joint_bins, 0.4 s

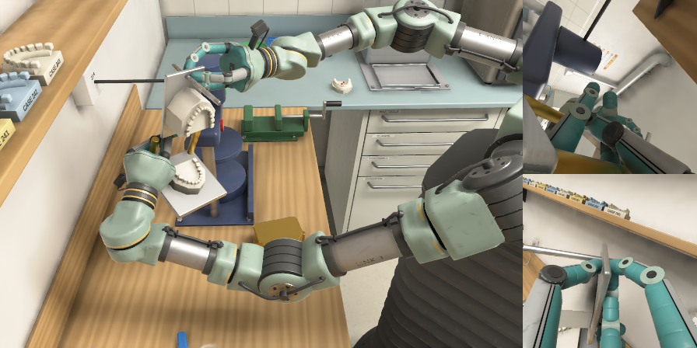R joints 101 -13 -107 56 -103 -32 -33, 551 370 1321, 10 98 19, 99 -7 -13, 3, tips 0 -17 146, 9 -1 145, -1 3 144. L joints 45 30 26 59 -101 105 -38, 618 400 1209, 52 -77 37, 66 63 40, 21, tips 0 -34 130, 16 -14 156, -1 -1 151. Torso joints 431. Camera -3 766 1677, 52 -54 -66, -72 -69 -1

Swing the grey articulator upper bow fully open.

127 133 132 137 128 129 110 17 128 110 135 148 137 140 112 138 140 128 128 128 128 128 128 128 96 128 128 128 128 128 128 127 128 128 128
